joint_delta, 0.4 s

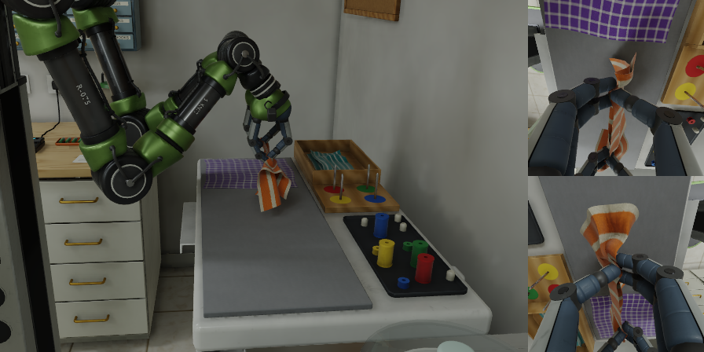R joints -24 13 124 -15 -99 -163, 502 -64 160, 0 0 -100, -100 0 0, 0, tips 0 -3 140, 12 8 144, -12 7 144. L joints -23 12 124 -15 -98 -164, 504 69 159, 0 0 -100, 100 0 0, 0, tips 0 2 139, 12 -8 145, -12 -8 144. Torso joints 629. Base. Camera 353 -1169 513, 12 93 -34, 99 -12 2

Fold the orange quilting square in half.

R499500502498501499501t500522486i500480490m500480490 L500503500500496499500t500481488i500521489m500520489 B500500500
